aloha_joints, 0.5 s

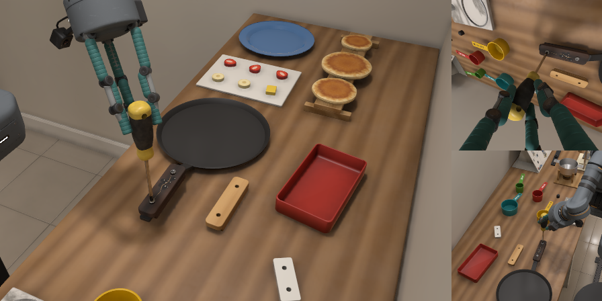R joints 5 -85 9 116 -61 91 18, 409 167 216, 49 -36 -80, -60 52 -60, 38. Torso joints 780. Camera 758 -301 647, -30 70 -65, 91 40 1
[0.083, -1.490, 0.154, 2.027, -1.062, 1.592, 0.311, 0.30, 0.780]

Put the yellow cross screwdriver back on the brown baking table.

[0.200, -1.509, -0.087, 2.068, -0.906, 1.488, 0.365, 0.24, 0.780]
